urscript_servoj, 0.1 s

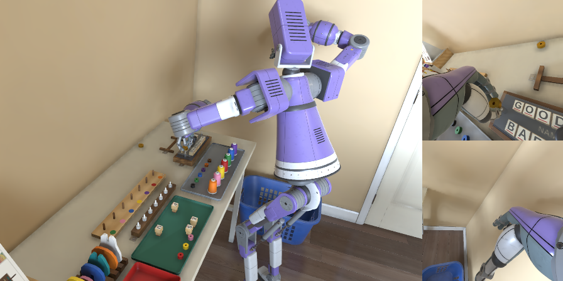R joints 23 114 18 111 102 -64 29, 452 -355 442, 0 0 -100, 100 0 0, 96, tips 15 -12 123, 21 106 124, 4 106 125, -13 107 122. L joints 71 56 -75 120 40 -115 144, 384 299 86, 0 0 -100, -8 -100 0, 20, tips 15 -29 124, 24 -64 125, 6 -65 125, -11 -43 56. Torso joints 462. Base. Camera -760 1061 893, 68 -55 -48, -59 -80 8
servoj([0.4018, 1.9979, 0.3059, 1.9310, 1.7856, -1.1133, 0.5076]) # right
rq_move(0) # right
set_thumb([0.015, -0.012, 0.123]) # right
set_index([0.021, 0.106, 0.124]) # right
set_middle([0.004, 0.106, 0.125]) # right
set_ring([-0.013, 0.107, 0.122]) # right
servoj([1.2341, 0.9824, -1.3012, 2.1003, 0.7000, -2.0114, 2.5146]) # left
rq_move(201) # left
set_thumb([0.015, -0.029, 0.124]) # left
set_index([0.024, -0.064, 0.125]) # left
set_middle([0.006, -0.065, 0.125]) # left
set_ring([-0.011, -0.043, 0.056]) # left
set_torso([0.462])
set_base([0.000, 0.000, 0.0000])

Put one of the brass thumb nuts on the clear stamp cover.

servoj([1.2316, 0.9780, -1.3027, 2.0948, 0.6970, -2.0084, 2.5141]) # left
rq_move(240) # left
set_thumb([0.017, -0.044, 0.120]) # left
set_index([0.022, -0.057, 0.123]) # left
set_middle([0.006, -0.056, 0.122]) # left
